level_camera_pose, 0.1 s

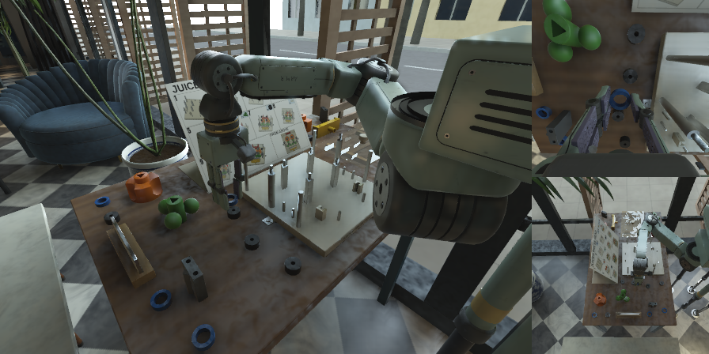R -83 335 451, 0 100 -1, 75 1 66, 31. Base. Camera 422, -1 54 84, 100 1 0
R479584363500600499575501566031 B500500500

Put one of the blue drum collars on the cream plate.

R485578374500600500575500566023
